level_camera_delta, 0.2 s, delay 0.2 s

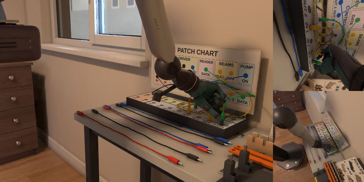R 265 273 756, 63 68 -39, 48 6 88, 8, tips 16 31 124, 15 63 126, 6 43 74, -10 40 65, -22 40 57. Base. Camera 332, 0 25 97, 100 -1 0

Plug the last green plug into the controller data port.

R501491498500500500499t500501500i500500500m500500500r500500501l501499502 B500500500
